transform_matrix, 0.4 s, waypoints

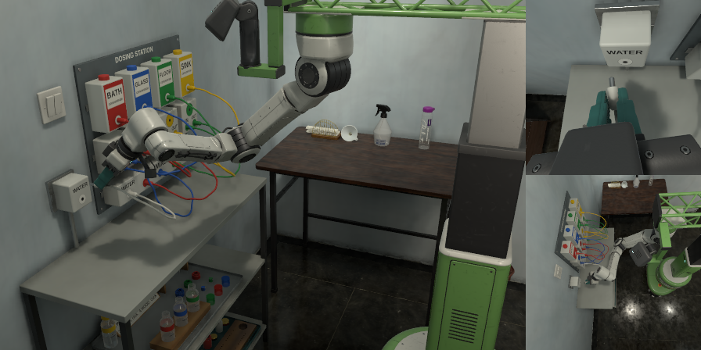R 867 257 251, 66 14 -74, 20 -98 0, 14. Base. Camera -61 1290 842, 37 -84 -40, -92 -39 -2
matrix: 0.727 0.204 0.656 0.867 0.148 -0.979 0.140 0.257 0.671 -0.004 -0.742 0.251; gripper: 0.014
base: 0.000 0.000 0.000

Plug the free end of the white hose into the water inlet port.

matrix: 0.740 0.003 0.673 0.901 0.002 -1.000 0.002 0.249 0.673 0.000 -0.740 0.198; gripper: 0.000
